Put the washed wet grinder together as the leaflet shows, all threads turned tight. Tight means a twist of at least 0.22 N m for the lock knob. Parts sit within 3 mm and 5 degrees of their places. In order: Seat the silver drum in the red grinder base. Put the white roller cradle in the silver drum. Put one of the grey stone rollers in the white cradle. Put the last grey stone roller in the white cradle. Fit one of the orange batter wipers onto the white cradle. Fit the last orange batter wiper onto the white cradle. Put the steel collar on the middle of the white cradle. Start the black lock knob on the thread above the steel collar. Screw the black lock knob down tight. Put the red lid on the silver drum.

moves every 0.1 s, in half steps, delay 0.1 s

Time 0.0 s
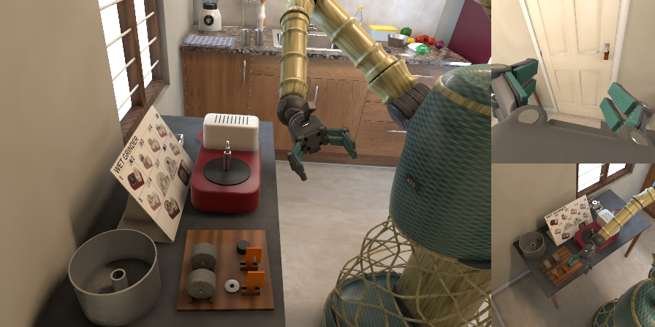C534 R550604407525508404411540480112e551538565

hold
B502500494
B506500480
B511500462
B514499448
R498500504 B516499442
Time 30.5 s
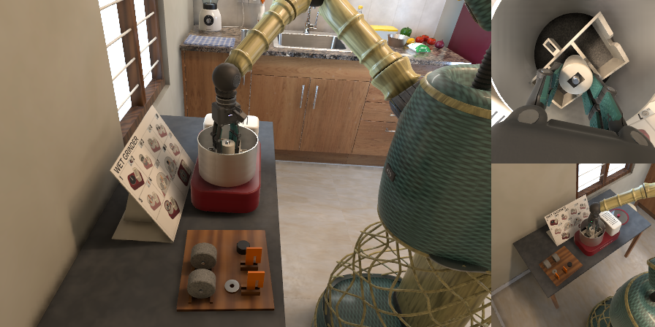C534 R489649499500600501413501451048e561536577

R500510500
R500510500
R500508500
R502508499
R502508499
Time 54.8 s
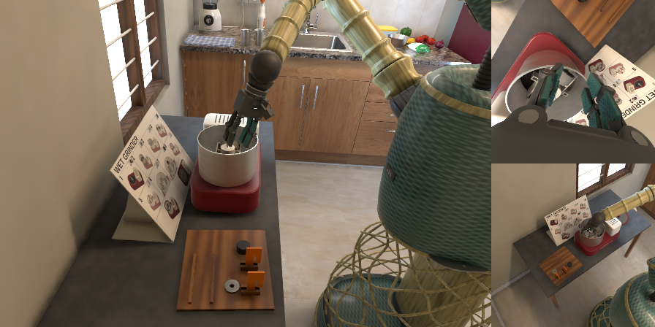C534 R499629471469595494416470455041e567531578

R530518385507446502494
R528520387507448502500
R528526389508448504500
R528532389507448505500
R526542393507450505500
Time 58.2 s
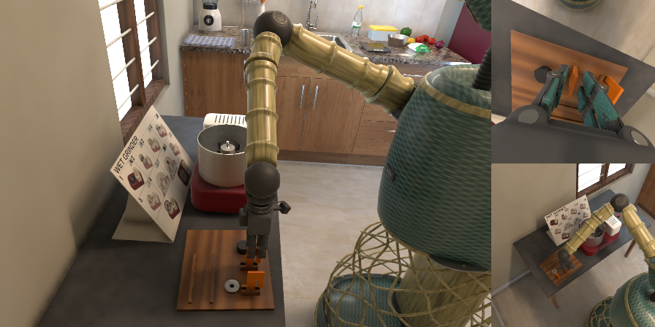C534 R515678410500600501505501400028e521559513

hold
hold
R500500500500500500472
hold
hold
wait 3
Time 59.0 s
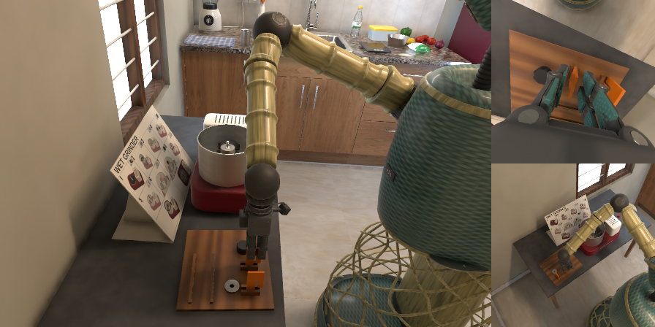C534 R515678410500600501505501400028e521560513

hold
hold
hold
hold
R500484500
R498466501
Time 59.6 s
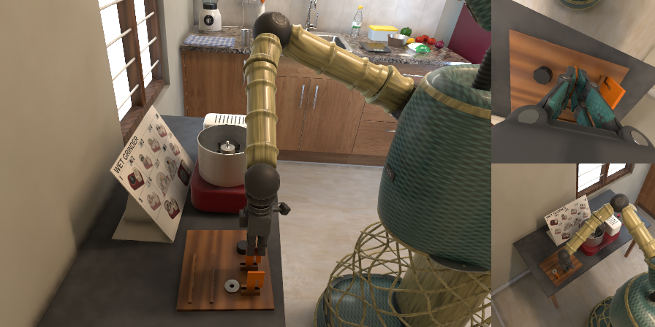C534 R515678410500600501505501400005e521560513

R495450509e515468519
R488438524
R479424544
R469418565500502500500
R465418576
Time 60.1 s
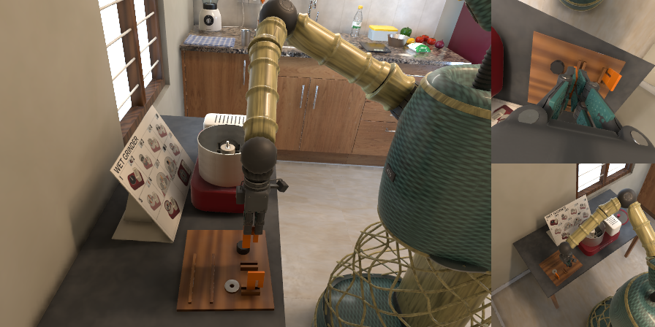C534 R512664415500600501505501400005e526552522

R464420577502502499500
R462424578502502499500
R459428580502502499500
R459426583
R460428582500502500500
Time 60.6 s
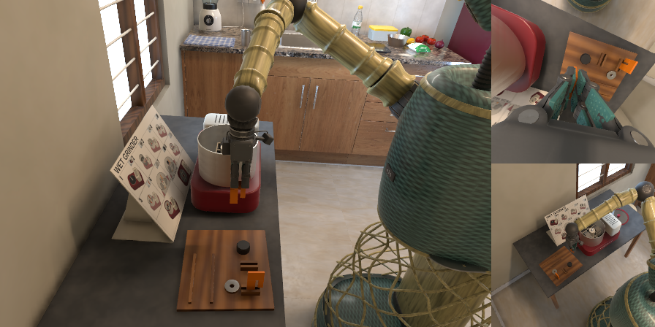C534 R501640439501600501503501400005e535545546

R459428580e541484565
R459428583502504499500e541484559
R459430583
R460432585
R457436587501502502500
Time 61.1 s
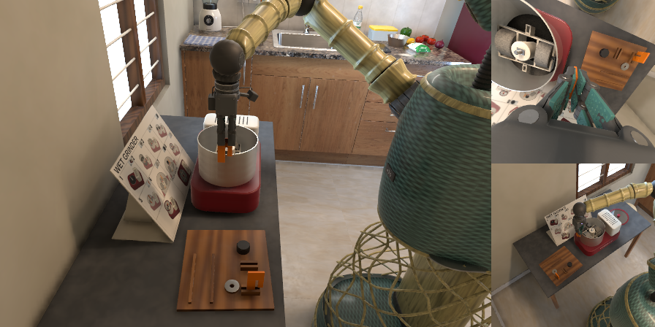C534 R490620463501600500501500400005e547542564

R455446591
R453468595503502500500
R451496597502504499500
R459540583
R470580562
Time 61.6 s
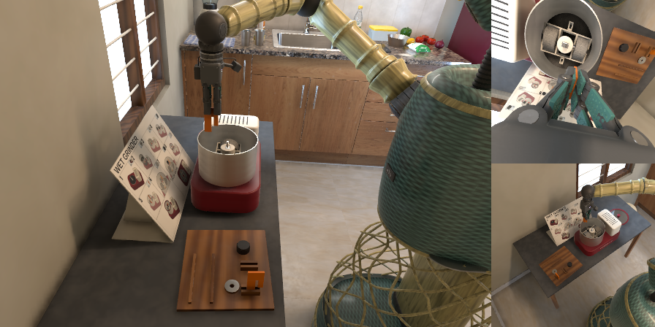C534 R478612488502600500498500400005e555545579

R480598536501502502500
R491598517
R498580507
R500556503
R502532499
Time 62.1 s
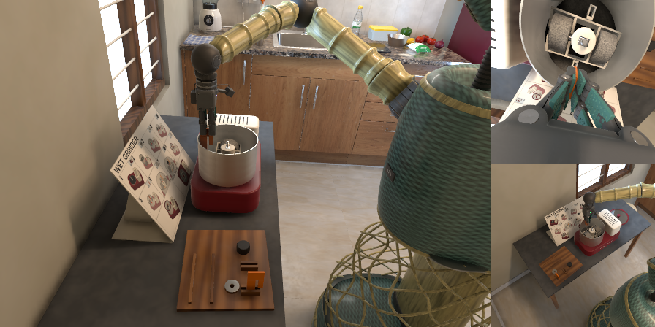C534 R474635496501600501497501400005e553556584

R500516497
R500508497
R502504499
hold
hold
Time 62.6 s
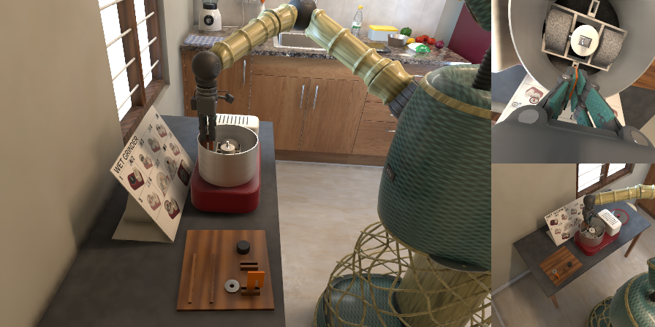C534 R474640496501600500497501400005e552558584

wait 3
R502504499
R500510497
R500512497501500502500
R502510499
R502510499
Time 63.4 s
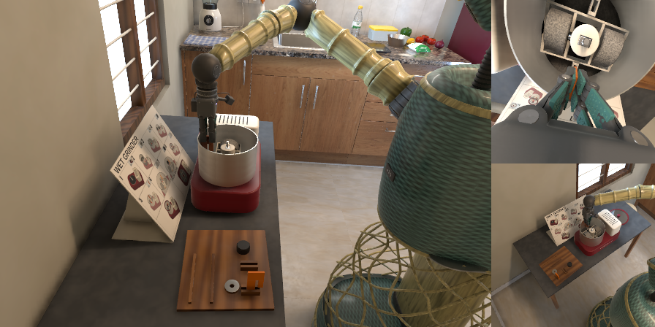C534 R474642496501600501497501400005e552558584

R500510500
R499510498
R500510500
R500510500
R500510500
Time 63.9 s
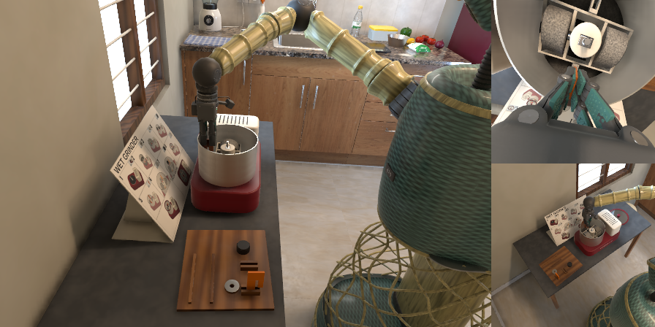C534 R474645496500600501497501400005e551559584

R500510500
R500510500
R502510499
R502512499
R500510500
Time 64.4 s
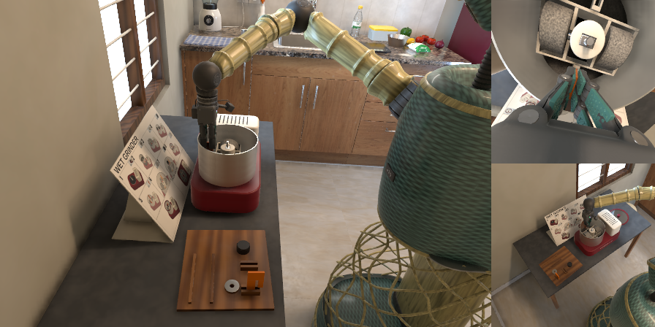C534 R474648496500600501497501400005e550560584

hold
hold
hold
R502500499500500500510
hold
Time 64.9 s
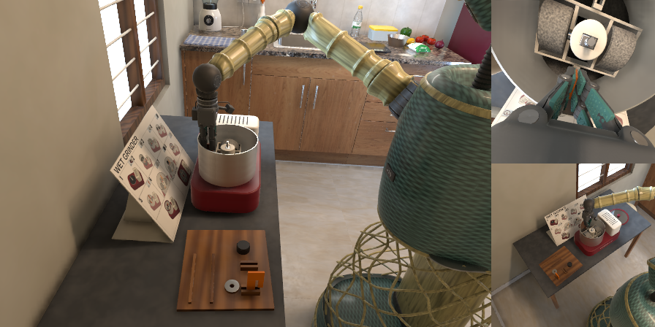C534 R474649496500600501497501400005e550561584

hold
hold
R499496498
R499474498
R500450497
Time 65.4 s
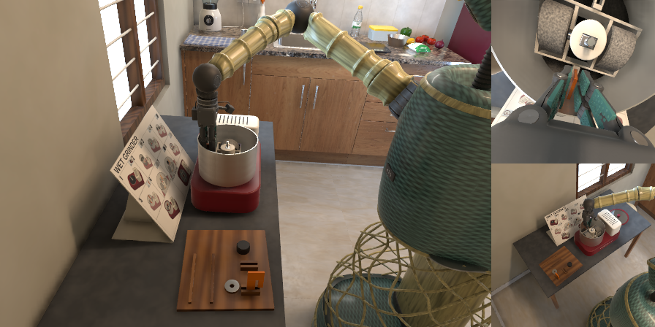C534 R474648496501600501497501400016e550561584

R506424488500500503500
R510410474499500508503
R523422442498500520500
R533446413495498532503
R539476394491498537500
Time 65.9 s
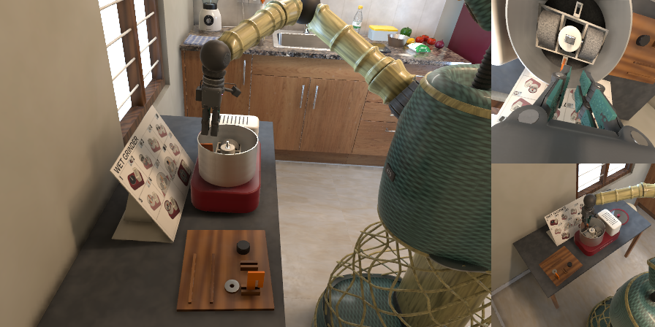C534 R478629487489599499497499400021e554552583

R542500388489498534503
R542518388489498521500
R543530390491496507500
R543538390491496502500
R544542394492496499504
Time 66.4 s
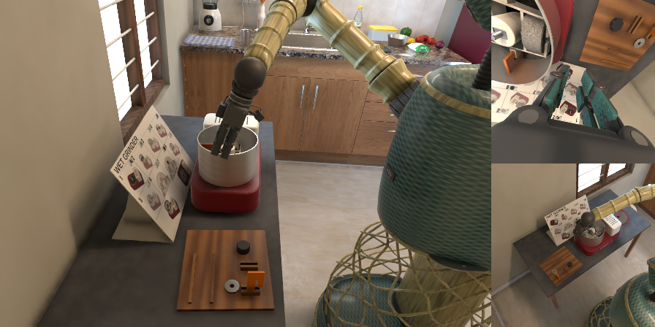C534 R489631457469595491501491400024e550544572

R543544396493496498500
R541546394495496497500
R543546396495496497500
R543546396493496498500
R544550397493498498500
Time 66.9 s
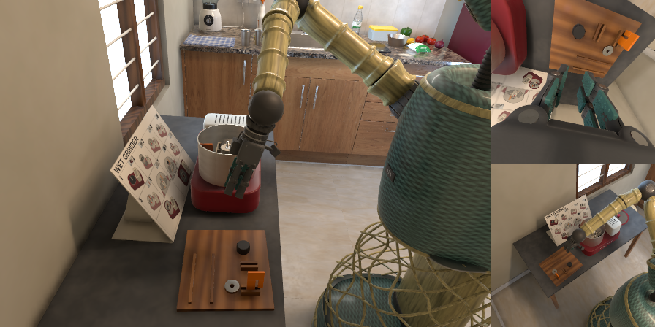C534 R499642431471595486503486401028e538543549

R541550397495498494500
R541552400505496483500
R539556404515496473500
R539560411523498467500
R535558422524498469500
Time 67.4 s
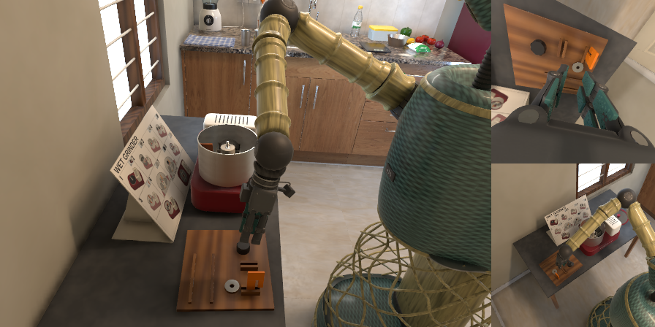C534 R511658401486599490504491401028e526550520

R527552443517498479500
R515544468509500488500
R507528487
R500516497
R500508500
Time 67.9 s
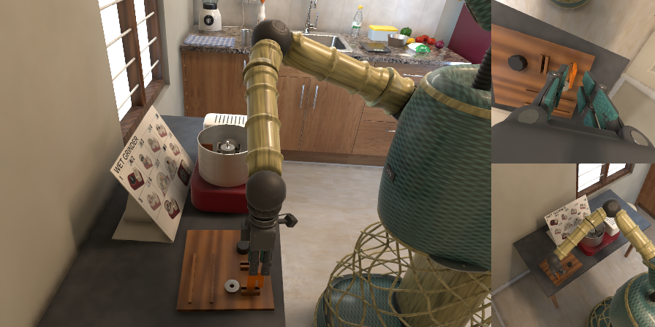C534 R516670390501600501504501400028e520562499

R500504500
R500502500
hold
hold
hold
R500512500
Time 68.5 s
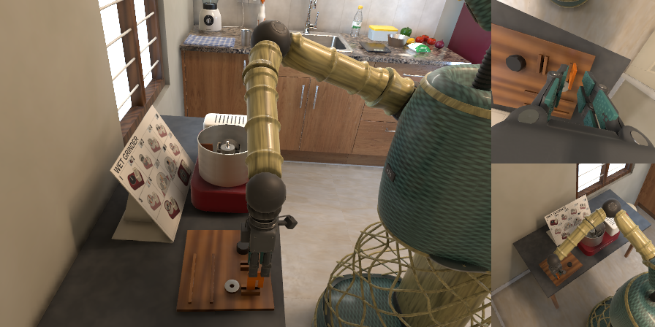C534 R516671390501600501504501400028e520563499

R500524500501498502500
R500528500
R500526500
R500520500
R500514500
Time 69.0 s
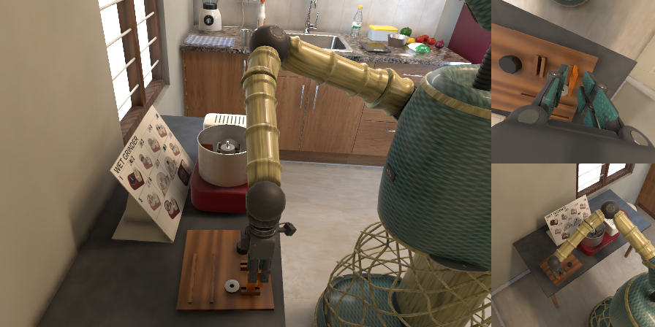C534 R516677390500600502505502400028e519566497

R500508500
hold
hold
R500500500500500500472
hold
hold
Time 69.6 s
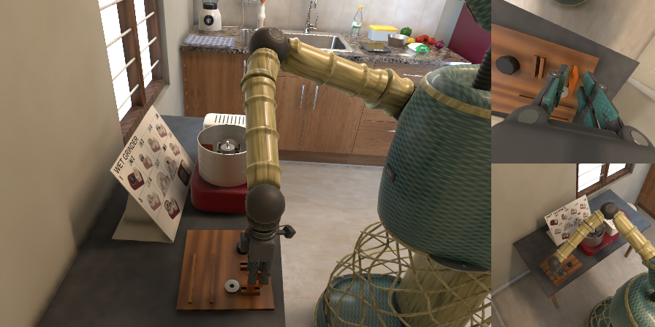C534 R516678390500600501505502400028e518567497

hold
hold
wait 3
R500486500
R501470502
R500454510500506500500
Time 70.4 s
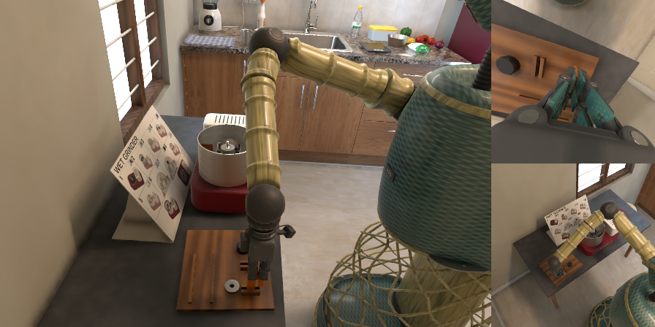C534 R515677390500600501505501400005e518566497

R498444524500516500500
R496432546500532500500
R493424569500546500500
R494424583502556499500
R494430586502562499500
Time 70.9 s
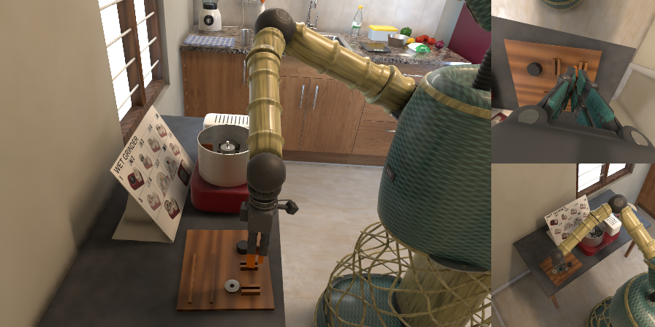C534 R515661400499600501482501402005e523555509

R491434586502570499500e544434580
R494436586500574497500e550434577
R494440586502574499500
R491442583502576499500
R492446580502576499500
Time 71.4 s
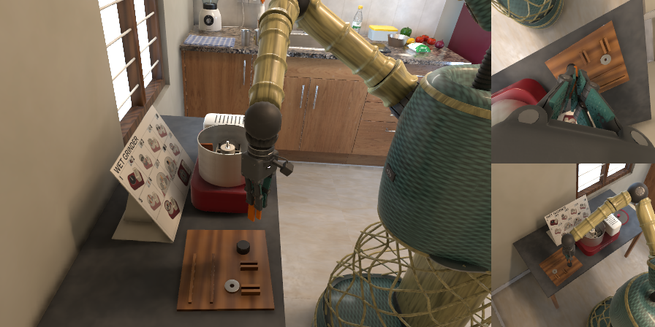C534 R513643423500600501426501433005e536537531

R493446579502574499500
R495448578503574500500
R492448577503576500500
R492450575502574499500e567452547
R494450576500574500500
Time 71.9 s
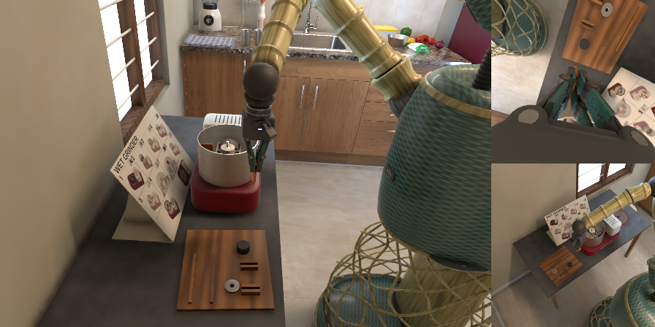C534 R512630443501600501400501491005e552524548

R493450579503574500500
R493452582503574500500
R491460586502574499500
R490466591502574499500
R489484600502574499500
